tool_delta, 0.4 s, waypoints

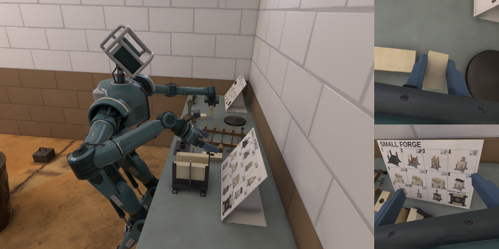R 104 478 821, 82 54 21, 25 0 -97, 110. L 218 696 1788, 13 76 63, 98 0 -19, 31. Base. Camera 826, 1 44 90, 100 -2 0

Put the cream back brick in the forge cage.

R500500500 L457511409472500534469 B500500500
